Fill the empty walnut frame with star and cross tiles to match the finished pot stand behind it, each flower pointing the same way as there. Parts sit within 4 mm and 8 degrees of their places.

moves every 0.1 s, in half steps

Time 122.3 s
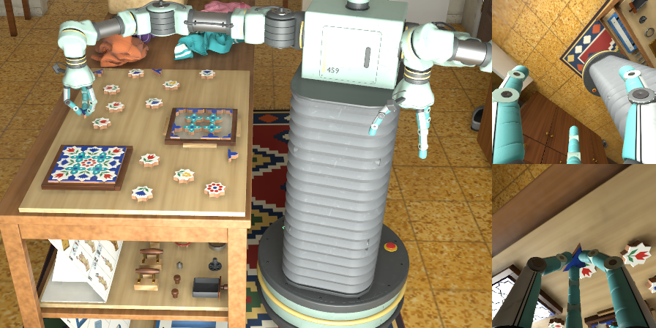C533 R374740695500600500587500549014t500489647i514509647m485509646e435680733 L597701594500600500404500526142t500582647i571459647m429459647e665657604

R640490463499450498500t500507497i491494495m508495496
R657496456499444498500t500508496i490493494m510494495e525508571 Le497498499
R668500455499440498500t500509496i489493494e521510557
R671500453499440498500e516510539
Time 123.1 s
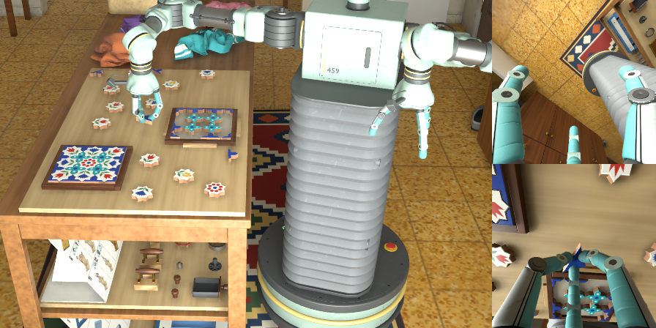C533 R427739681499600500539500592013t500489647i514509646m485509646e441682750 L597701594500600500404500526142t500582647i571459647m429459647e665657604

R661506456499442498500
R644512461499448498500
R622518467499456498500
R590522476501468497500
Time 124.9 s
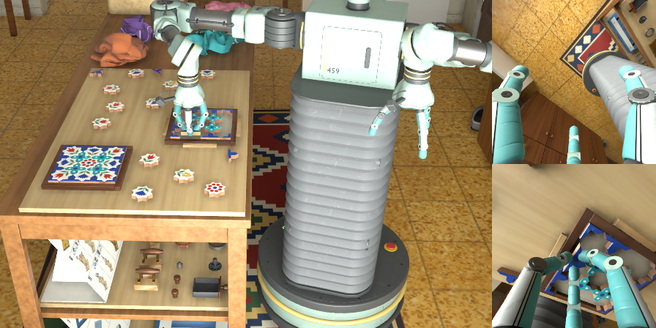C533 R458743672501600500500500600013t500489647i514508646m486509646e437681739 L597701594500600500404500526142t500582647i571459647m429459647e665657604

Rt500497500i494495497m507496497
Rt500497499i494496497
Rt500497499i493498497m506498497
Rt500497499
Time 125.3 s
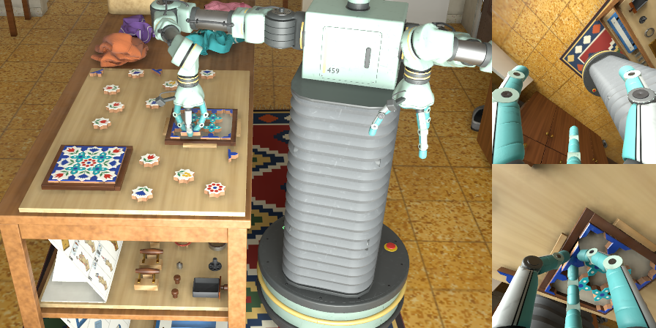C533 R458743672501600500500500600016t500484646i515506646m486506646e437681739 L597701594500600500404500526142t500582647i571459647m429459647e665657604

Rt500497499
Rt500496499
hold
hold
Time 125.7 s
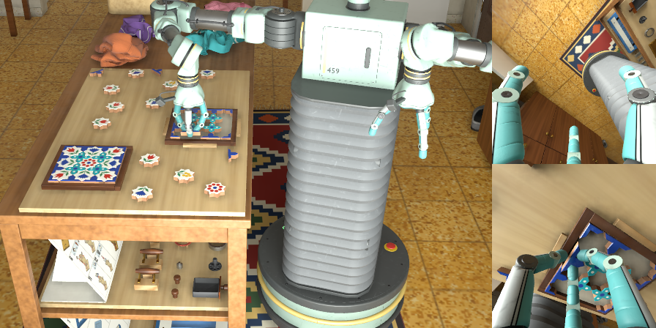C533 R458743672501600500499500600018t500479645i514506646m486506646e437681739 L597701594500600500404500526142t500582647i571459647m429459647e665657604

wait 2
Rt500494501
hold
Rt500494501
Rt500494500
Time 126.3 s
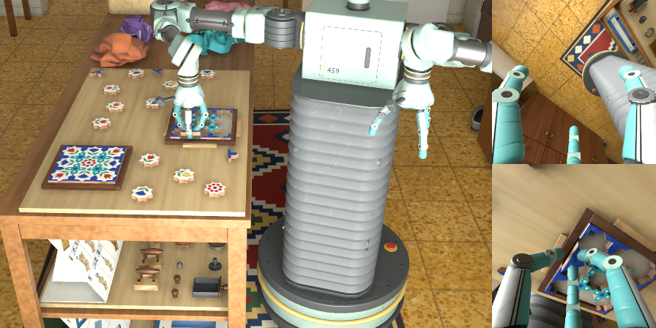C533 R458743672501600500499500600022t500473646i514506646m486506646e437681739 L597701594500600500404500526142t500582647i571459647m429459647e665657604

Rt500494500
Rt500494500
hold
hold
hold
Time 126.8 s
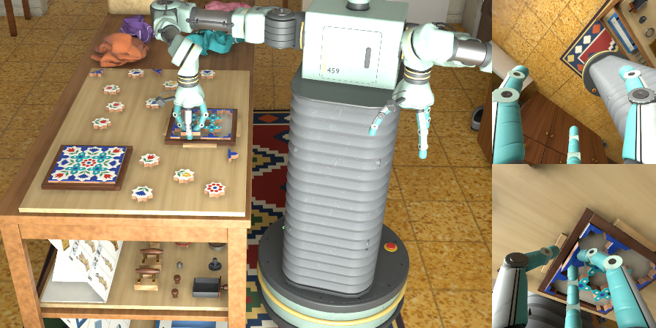C533 R458743672501600500499500600027t500466646i514506646m486506646e437681739 L597701594500600500404500526142t500582647i571459647m429459647e665657604

R501506502500502500500
R499512503500504500500
R499520503501506502500
R499524503
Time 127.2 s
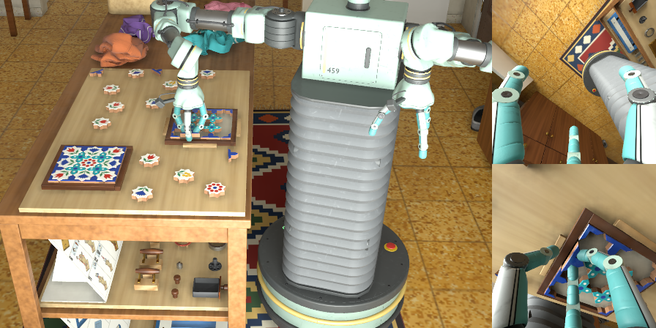C533 R458745672500600500502500600027t500466646i514506646m486506646e437681739 L597701594500600500404500526142t500582647i571459647m429459647e665657604

R501520502
R503516501
R503510501
hold
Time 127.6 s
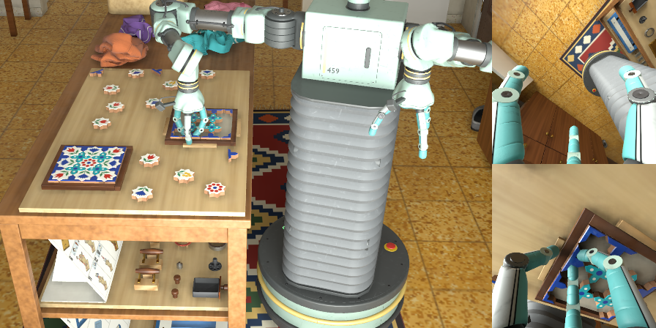C533 R458748672500600500502500600027t500466646i514506646m486506646e436681739 L597701594500600500404500526142t500582647i571459647m429459647e665657604

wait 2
Rt500499500i497499499m503500499
Rt500499500i500500501m501500500
Rt500499500i501501500m499501500
Rt500497500i502502500m498502500
Rt500496500i503502499m497502500
Rt500492500i511507500m489507500
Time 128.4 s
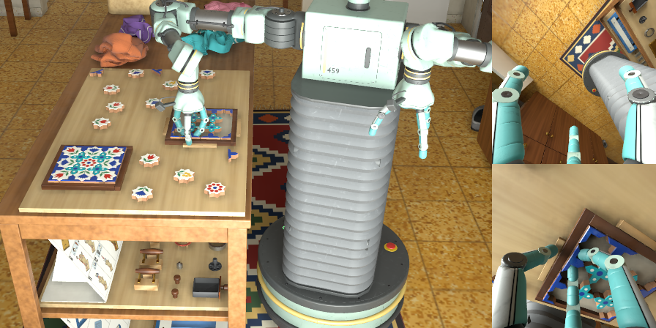C533 R458748672500600500502500600033t500462646i517507646m483508646e436681739 L597701594500600500404500526142t500582647i571459647m429459647e665657604

Ri516510500m485510500
Rt500498501i513509501m487509501
Rt500503500
Rt500505500i503503500
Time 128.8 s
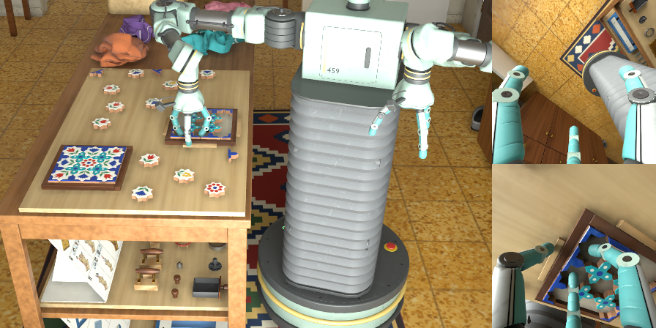C533 R458748672500600500502500600059t500458647i531517647m469517647e436681739 L597701594500600500404500526142t500582647i571459647m429459647e665657604

R501490502t500505500
R501470502
R498456508500502500500
R491456521500506500500
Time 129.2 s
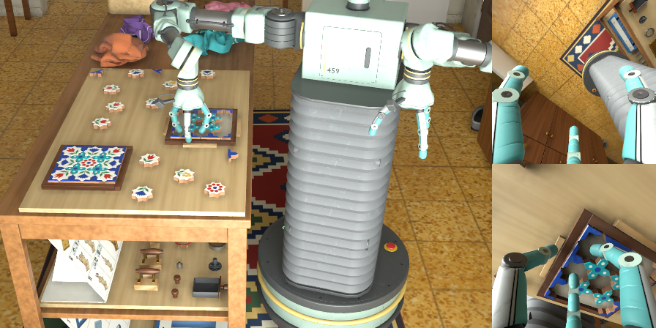C533 R458745672500600500502500600058t500463647i532518646m468518647e437681739 L597701594500600500404500526142t500582647i571459647m429459647e665657604

R473464550500518500500e521506557 Le497498499
R449470584500532500500e540514597
R429478617500546500500e559514627
R417488640500554500500e577508643
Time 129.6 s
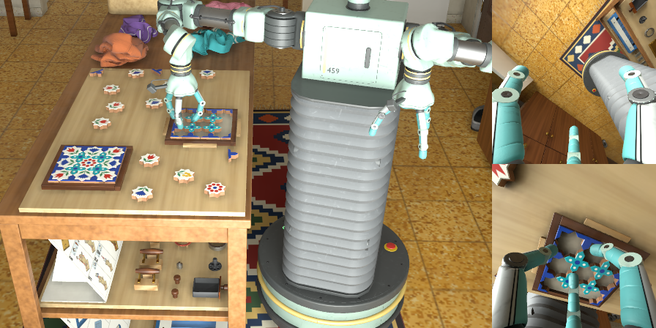C533 R451738683500600500517500599058t500463647i532518646m468518647e442682753 L597701594500600500404500526142t500582647i571459647m429459647e665657604

R410496653500558500500e588502638
R408500657500560500500e591498623
R407500655501560502500e584496599
R408500649501558502500e575498579
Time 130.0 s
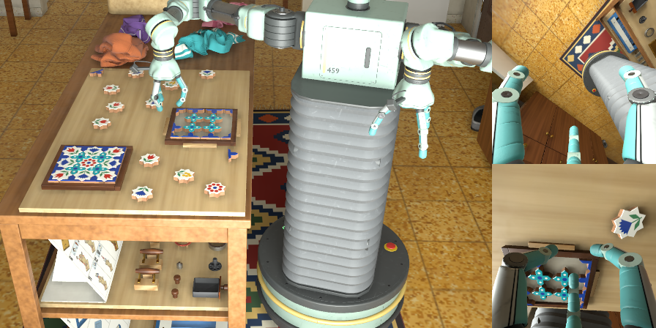C533 R435738708501600499548500588058t500463647i532518646m468518647e457683775 L597701594500600500404500526142t500582647i571459647m429459647e665658604

R416500638501554502500
R428500620501546502500
R445502594503536501500
R463502568503524501500
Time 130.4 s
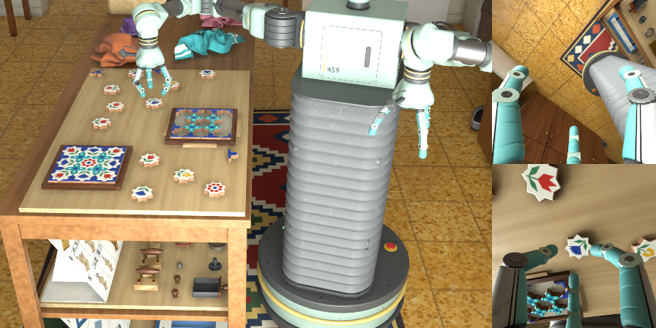C533 R422738728501600499570500571058t500463647i532518646m468518647e465682783 L597701594500600500404500526142t500582647i571459647m429459647e665657604

R477500541501516502500
R490500522
hold
hold
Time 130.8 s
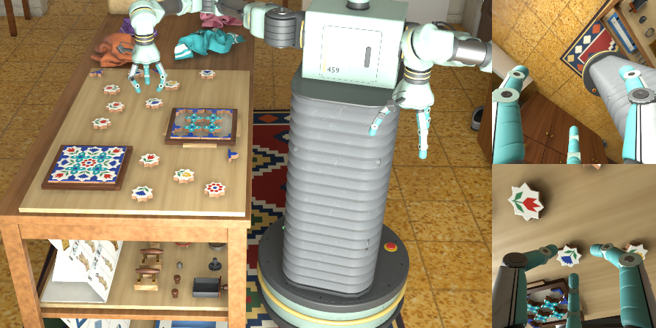C533 R419738733500600500575500566058t500463647i532518646m468518647e467682785 L597701594500600500404500526142t500582647i571459647m429459647e665657604

hold
hold
B497499500
B488497500
B474493501
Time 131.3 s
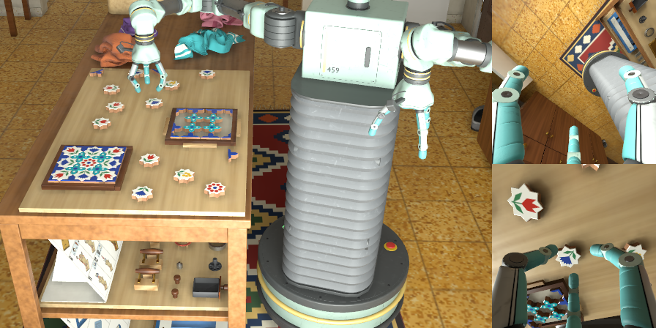C533 R419738733500600500575500566058t500463647i532518646m468518647e467681787 L597701594500600500404500526142t500582647i571459647m429459647e665657605

B461489501
B449485501
B441483501
B437482502
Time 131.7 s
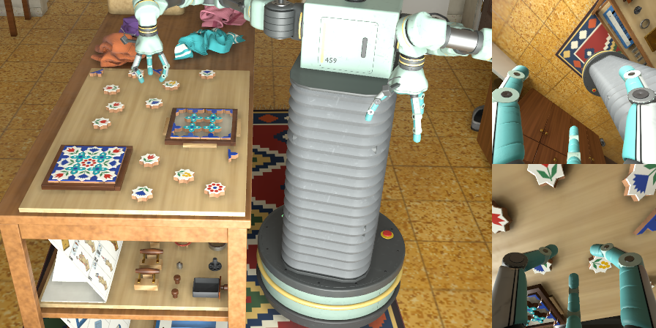C533 R419738754500600500575500566058t500463647i532518646m468518647e467682806 L597701616500600500403500526142t500582647i571459647m429459647e666657626

B437482502
B439483501
B445485501
B454487501
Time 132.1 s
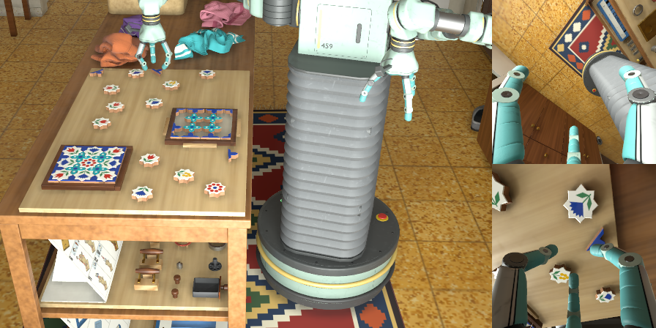C533 R418738779500600500575500566058t500463647i532518646m468518647e466681831 L597701641500600500403500526142t500582647i571459647m429459647e665657651

B465490501
B479494500
hold
hold
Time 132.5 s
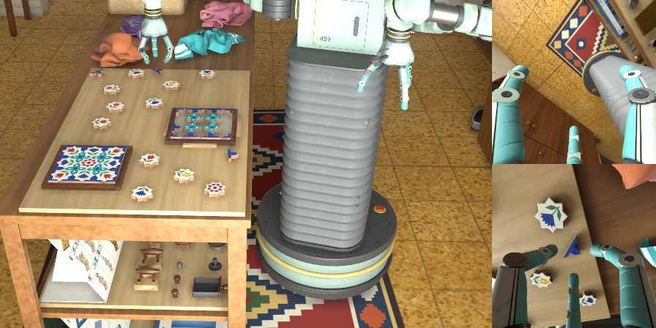C533 R418738790500600499575501567058t500463647i532518646m468518647e466681841 L597700653500600499403500526142t500582647i571459647m429459647e666658662

hold
hold
hold
hold
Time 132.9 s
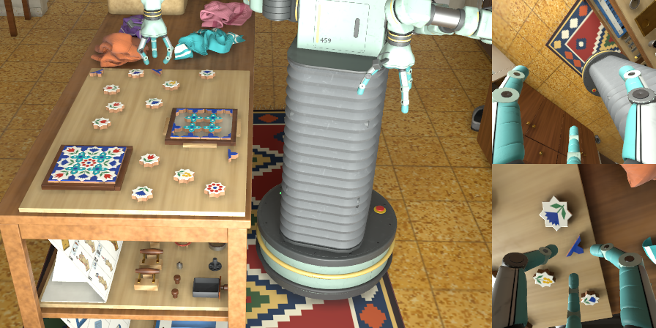C533 R418738788500600500575500567058t500463647i532518646m468518647e466681841 L597701651500600500403500525142t500582647i571459647m429459647e665657661

hold
hold
hold
hold
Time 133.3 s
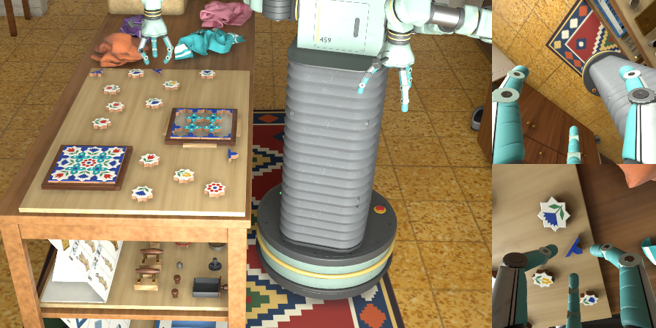C533 R418738789500600500575500567058t500463647i532518646m468518647e466682841 L597701651500600500403500525142t500582647i571459647m429459647e665657661

hold
hold
R504516502t500505500i496498500m505498500
R505532501
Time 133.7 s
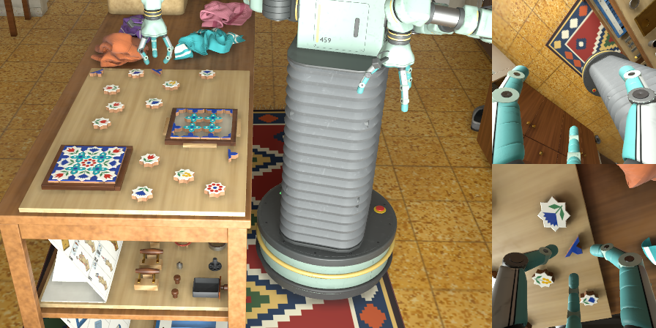C533 R418738789500600500575500567056t500464647i532518646m469518647e466682841 L597701651500600500403500525142t500582647i571459647m429459647e665657661

R505542501t500505500i496498500m505497500
R504538502t500504500i496498500m504498500
R503526501t500502499i498499499m502498499
Rt500505498i494496498m507496497
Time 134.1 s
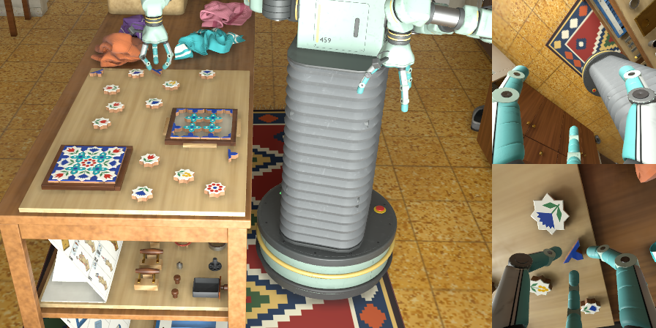C533 R419744789500600500575500567044t500470646i527515646m474515647e466684841 L597701651500600500403500525142t500582647i571459647m429459647e665657661

Rt500501500i499500500m502499500
Rt500503499i496498499m504498499
Rt500506499i493496498m507496498
Rt500499501i501500501m497502501
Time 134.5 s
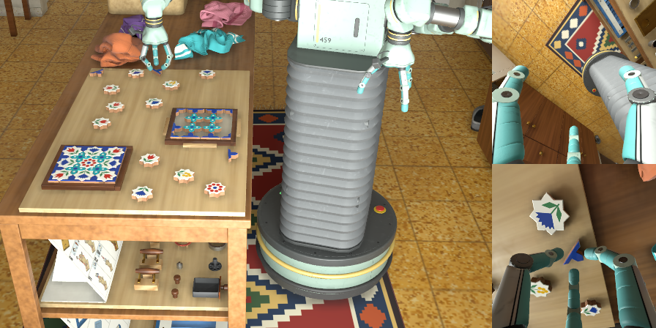C533 R419745789500600500575500567033t500475645i522513645m480512645e466685841 L597701651500600500403500525142t500582647i571459647m429459647e665657661

Ri503502502m495503502
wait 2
Rt500499500
hold
R504508502t500505500i496497500m504497500
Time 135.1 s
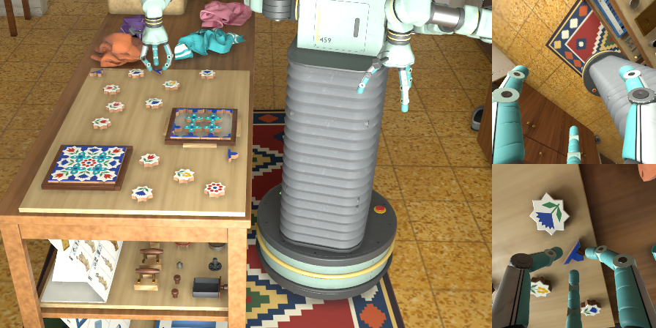C533 R419745789500600500575500567041t500471647i525514647m475514647e466685841 L597701651500600500403500525142t500582647i571459647m429459647e665657661

R504520502t500505500
R504528502t500505500i496497500m505497500
R503526501t500505500i495498500m505498500
R503518501t500505500i495498500m505498500
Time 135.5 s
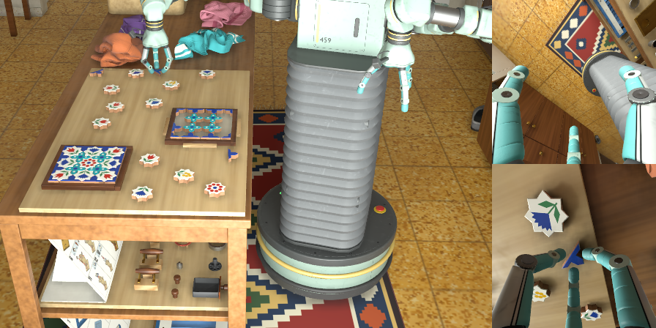C533 R419748789500600500575500567029t500478647i520511647m480511647e466686841 L597701651500600500403500525142t500582647i571459647m429459647e665657661

R503510501t500505500i495498500m505497500
Rt500505500i495497500m505497500
Rt500505500i496497500m505497500
Rt500505500i499499500m501499500
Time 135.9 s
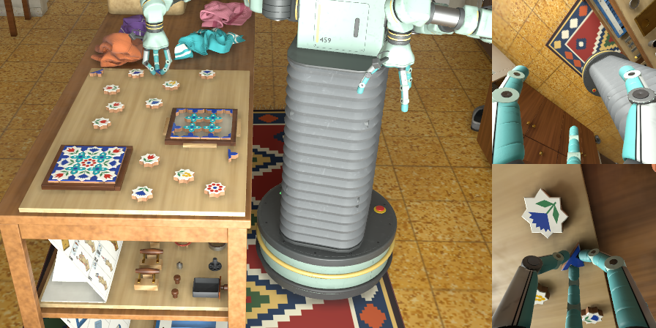C533 R419749789500600500575500567018t500484647i515509647m485508647e466687841 L597701651500600500403500525142t500582647i571459647m429459647e665657661

Rt500501500i498499499m502499499
Rt500503498i493496497m507496497
Rt500506496i489494494m511494494
Rt500508496i487493493m513493493
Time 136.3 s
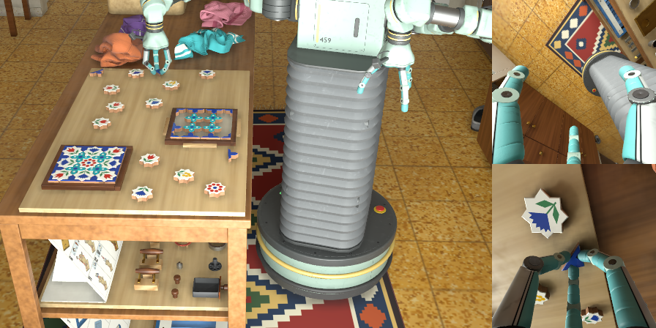C533 R419749789500600500575500567015t500485646i514508647m486507647e466687841 L597701651500600500403500525142t500582647i571459647m429459647e665657661

Ri488494494
Ri488495494
Rm512495494
R501498502
R501482502e495496496
R503462501
R507454489500492500500
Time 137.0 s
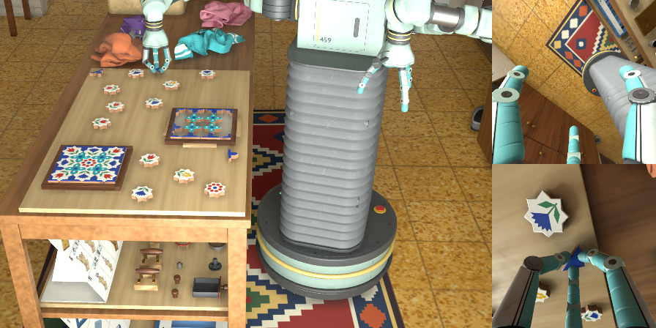C533 R419747789500600500575500567014t500486646i514508646m486507647e466686841 L597701651500600500403500525142t500582647i571459647m429459647e665657661

R517458474500480500500
R534466439500456500500
R554472405500432500500e460478466
R574480375500412500500e443482449
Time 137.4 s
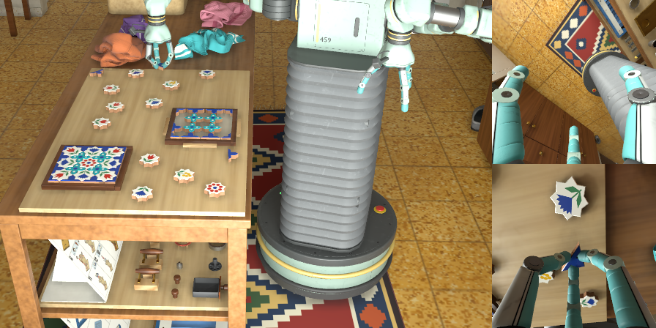C533 R423740781500600500560500580014t500486646i514508646m486507647e463682839 L597701651500600500403500525142t500582647i571459647m429459647e665657661

R589490361500398500500e433486435
R600496357500392500500e425488421
R606500359500390500500e421490402
R612500362499390498500e417494386
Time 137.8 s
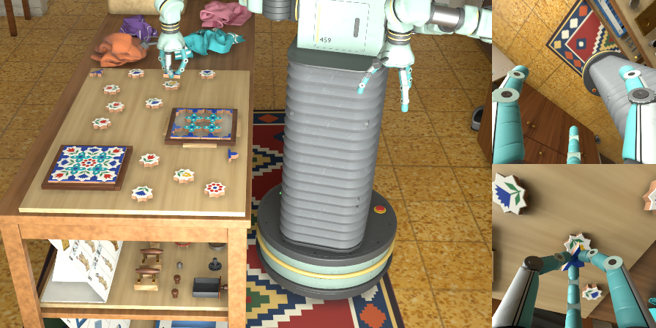C533 R438739758500600500506500600014t500486646i514508646m486507647e452680827 L597701651500600500403500525142t500582647i571459647m429459647e665657661

R614502365499390498500e416496369
R617500366499390498500e418500349
R617500366499390498500
R617500366499390498500
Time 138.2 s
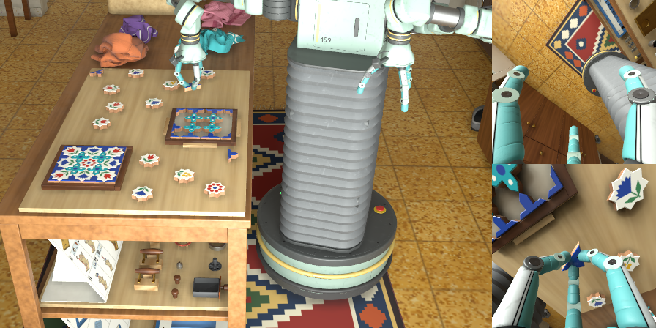C533 R456739736500600501446499584014t500486646i514508646m486507647e439679804 L597701651500600500403500525142t500582647i571459647m429459647e665657661

R617502366499392498500
R611504367497394499500
R605506373497398499500
R590512388500410500500
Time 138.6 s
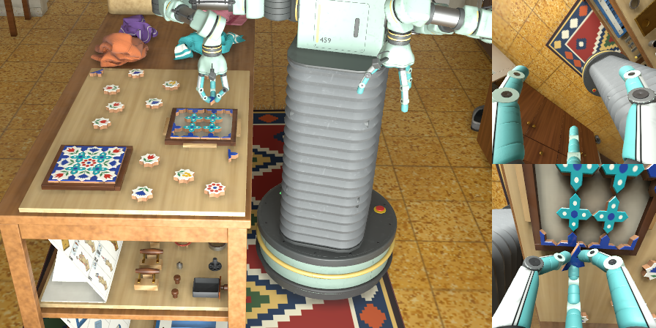C533 R475739714500600500408500538014t500486646i514508646m486507647e432681770 L597701651500600500403500525142t500582647i571459647m429459647e665657661

R576516408500426500500
R555522434500448500500i487496494m513495494
R535522457497466499500
R519518480497482499500
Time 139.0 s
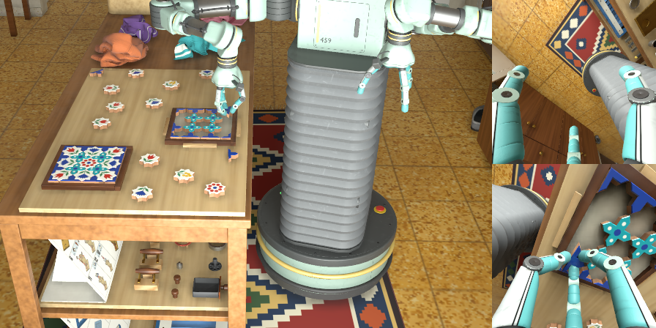C533 R485742701500600501400500504014t500486646i514508646m486508647e435683750 L598701651500600500403500525142t500582647i571459647m429459647e665657661

hold
hold
hold
hold
Rt500497499i492497497m508497496
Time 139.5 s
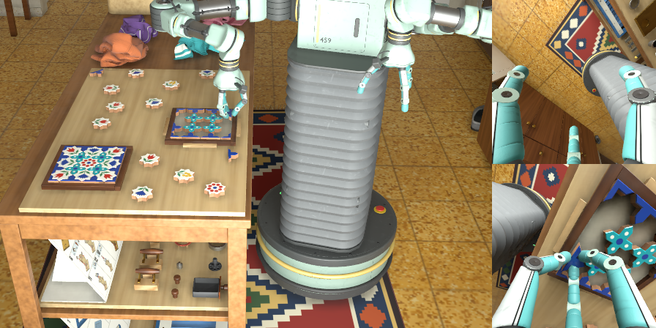C533 R486743700500600500400500500014t500486646i514508646m486508647e435683748 L597701651500600500403500525142t500582647i571459647m429459647e666657661

hold
Rt500497499
Rt500496500m508499497
Rt500496500i492499497
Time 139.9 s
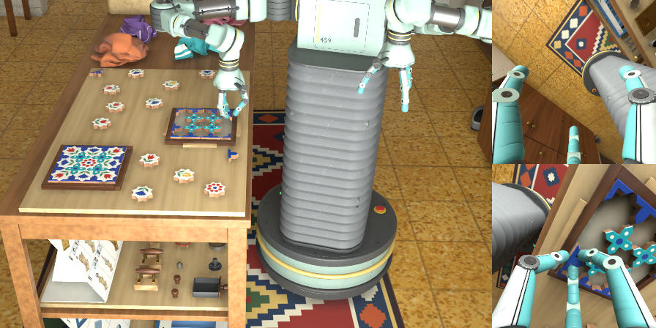C533 R486743700500600500400500500017t500482645i514507647m486506646e435683748 L597701651500600500403500525142t500582647i571459647m429459647e666657661

Rt500496500i494500498m506500498
Rt500495500
hold
hold
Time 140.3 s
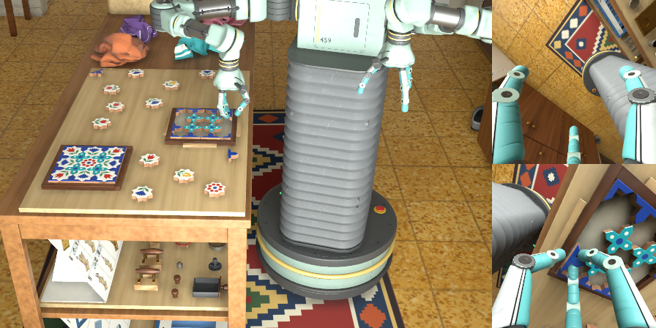C533 R486743700500600500400500500021t500476645i514507647m486506647e435683749 L597701651500600500403500525142t500582647i571459647m429459647e666657661

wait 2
Rt500493501
hold
Rt500493501
Rt500493501
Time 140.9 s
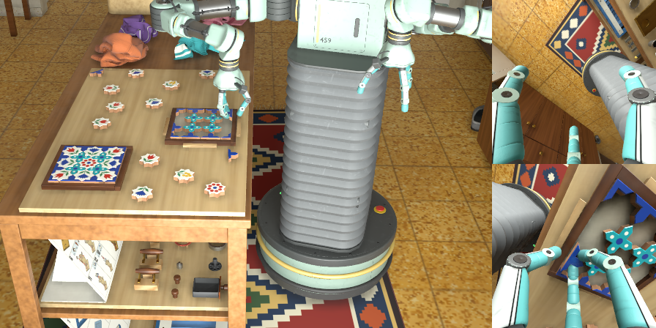C533 R486743700500600500400500500026t500468646i514507647m486506647e435683749 L597701651500600500403500525142t500582647i571459647m429459647e666657661

hold
Rt500496500
hold
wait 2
R500506500500498500500
